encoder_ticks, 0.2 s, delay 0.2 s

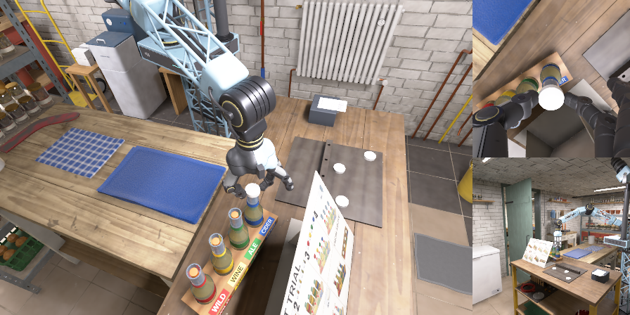R joints -41 59 42 70 -39 66 -66, 437 745 204, 0 0 -100, -87 49 0, 36, tips 0 -31 175, 30 95 176, 0 29 178, -30 95 176. Torso joints 647. Base. Camera 743 1008 776, -47 -48 -74, -65 76 -8
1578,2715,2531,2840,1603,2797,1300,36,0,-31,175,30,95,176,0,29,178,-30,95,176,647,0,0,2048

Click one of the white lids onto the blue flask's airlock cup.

1577,2716,2530,2840,1602,2796,1301,41,0,-34,174,30,97,175,0,33,177,-30,97,175,647,0,0,2048
